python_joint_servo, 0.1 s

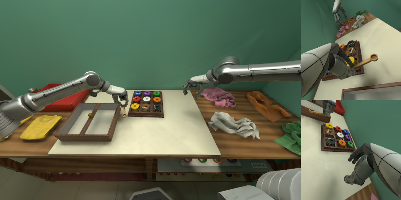R joints 96 93 -104 124 92 -33 10, 581 -341 172, 0 0 -100, 77 64 0, 50, tips 13 17 134, 26 84 135, 7 84 135, -11 44 71. L joints 65 53 -58 105 103 -58 -25, 616 83 112, -7 -10 -99, -11 99 -9, 0, tips 17 -40 134, 18 -62 135, 7 -48 68, -11 -46 60. Torso joints 659. Base. Camera 138 -14 565, 74 -12 -67, -16 -99 0
right.servo_j([1.678, 1.622, -1.822, 2.167, 1.610, -0.574, 0.167])
right.gripper.move(0.050)
right.move_thumb(0.013, 0.017, 0.134)
right.move_index(0.026, 0.084, 0.135)
right.move_middle(0.007, 0.084, 0.135)
right.move_ring(-0.011, 0.044, 0.071)
left.servo_j([1.135, 0.918, -1.010, 1.826, 1.791, -1.012, -0.438])
left.gripper.move(0.000)
left.move_thumb(0.017, -0.040, 0.134)
left.move_index(0.018, -0.062, 0.135)
left.move_middle(0.007, -0.048, 0.068)
left.move_ring(-0.011, -0.046, 0.060)
torso.move(0.659)
base.move(0.000, 0.000, 0.000)

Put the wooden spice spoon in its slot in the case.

right.move_thumb(0.013, 0.018, 0.134)
right.move_index(0.025, 0.084, 0.135)
left.servo_j([1.150, 0.863, -0.994, 1.791, 1.879, -1.108, -0.589])
left.move_thumb(0.020, -0.056, 0.128)
left.move_index(0.020, -0.048, 0.129)
left.move_ring(-0.011, -0.047, 0.060)
